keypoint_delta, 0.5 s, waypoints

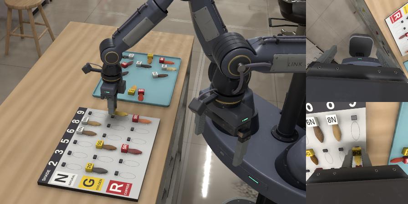R -111 854 1111, 0 100 0, 19 0 98, 23. L 163 595 656, 0 100 0, -59 0 81, 110. Camera 1748, 2 59 80, 100 -3 0

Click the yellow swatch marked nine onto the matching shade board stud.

R500512501503500521495500477 L500500500
